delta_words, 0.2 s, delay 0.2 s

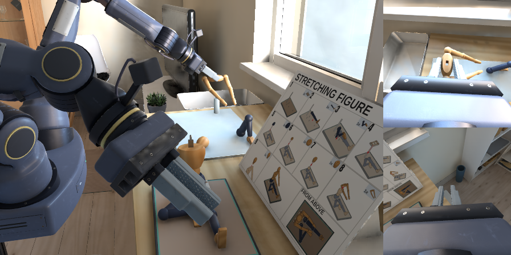R 10 233 331, 72 61 -32, -41 0 -91, 17. L 78 294 1227, 76 62 20, 21 6 -98, 30. Base. Camera 462, -1 38 93, 100 2 0

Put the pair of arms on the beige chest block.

R right 0 L left 22 up 61 near 80 tipnear 1 close 10 B500500500
